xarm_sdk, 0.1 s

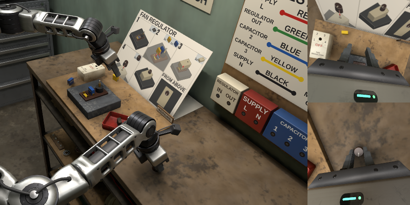R 612 -346 28, 38 1 -93, 4 -100 0, 27. L 647 54 121, 45 9 -89, 16 -99 -2, 42. Camera 236 -784 707, 47 63 -61, 85 -51 13
right.set_servo_cartesian([612.1, -345.8, 27.6, 179.9, -22.3, 2.3])
right.set_gripper_position(211)
left.set_servo_cartesian([646.7, 54.3, 120.6, -178.8, -27.6, 8.5])
left.set_gripper_position(325)

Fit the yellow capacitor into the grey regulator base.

right.set_servo_cartesian([612.0, -345.9, 27.8, 179.9, -22.3, 2.3])
right.set_gripper_position(134)
left.set_servo_cartesian([662.0, 100.3, 109.8, -179.2, -29.6, 14.9])
